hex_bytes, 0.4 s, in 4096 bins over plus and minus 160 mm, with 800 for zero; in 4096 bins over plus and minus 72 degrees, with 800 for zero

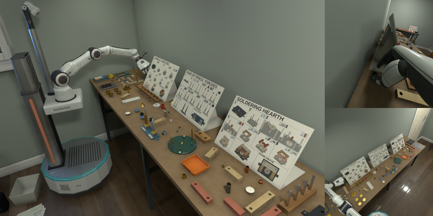R -140 764 2102, 45 89 -1, 38 -20 -90, 13, tips 22 45 175, 25 98 177, 2 61 93, -15 59 82, -32 59 75. Base. Camera 827, -3 48 88, 100 7 0

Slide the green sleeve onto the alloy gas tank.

7BF812931800800800E6180080080080080080080480E7F2800800800800800800800800800
